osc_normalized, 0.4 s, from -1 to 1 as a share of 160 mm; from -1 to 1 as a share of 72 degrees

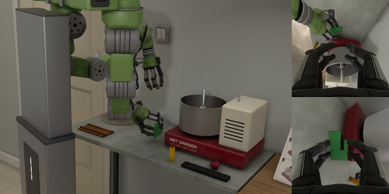R 496 104 72, 73 -29 -62, 35 -61 70, 41, tips 18 -32 146, 18 25 146, -18 27 145, -18 -34 146. L 512 150 270, 13 -24 -96, 87 49 0, 26, tips 19 21 147, 18 -21 147, -18 -21 147, -18 21 147. Base. Camera -639 -1288 784, 58 76 -30, 80 -60 3

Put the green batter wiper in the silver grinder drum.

[0.055, 0.040, 0.056, -0.213, -0.077, 0.222, 0.58, 0.000, 0.000, 0.000, 0.000, 0.000, 0.000, 0.000, 0.000, 0.000, 0.000, 0.000, 0.000, -0.003, -0.003, -0.006, 0.000, 0.000, 0.000, 0.58, 0.000, 0.000, 0.000, 0.000, 0.000, 0.000, 0.000, 0.000, 0.000, 0.000, 0.000, 0.000, 0.000, 0.000, 0.000]
